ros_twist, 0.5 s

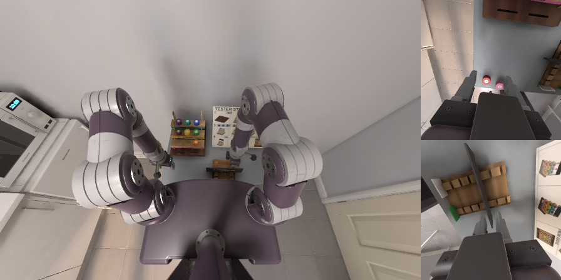R 304 -126 151, 0 0 -100, 100 -10 0, 22. L 272 243 171, 0 0 -100, -10 -100 0, 62. Base. Head 0 60. Camera 13 2 918, 50 0 -87, 0 -100 0

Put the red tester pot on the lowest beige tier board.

right_twist: {linear: {x: -0.004, y: -0.002, z: 0.001}, angular: {x: 0.00, y: 0.00, z: 0.00}}
right_gripper: {position: 0.022}
left_twist: {linear: {x: -0.004, y: -0.001, z: 0.002}, angular: {x: 0.00, y: 0.00, z: 0.00}}
left_gripper: {position: 0.062}
cmd_vel: {linear: {x: -0.168, y: -0.028}, angular: {z: 0.145}}
head: {pan: 0.00, tilt: 0.00}
